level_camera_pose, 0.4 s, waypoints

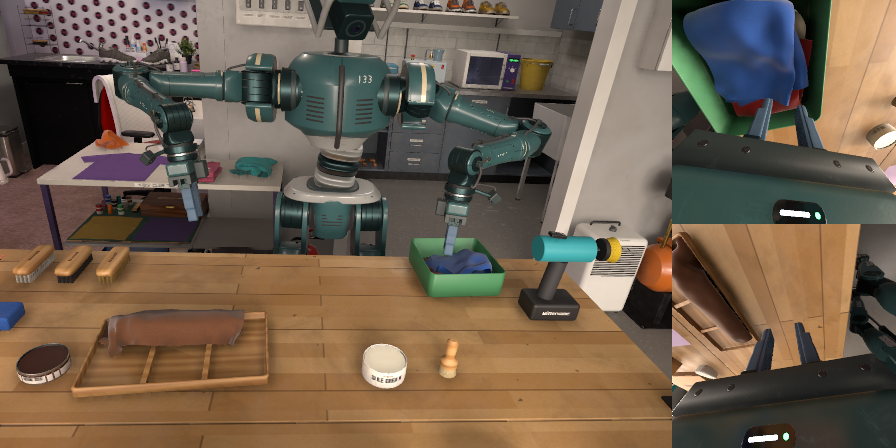R -290 432 937, 18 97 -16, -3 17 98, 30. L 298 504 974, -5 99 -14, -22 -15 -96, 33. Base. Camera 604, 2 43 90, 100 -6 0
R427608484518597484497517598030 L574626493495599486478485404033 B500500500

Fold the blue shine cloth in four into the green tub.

R428608484518597482497519598030 L572628493495599484466483408033
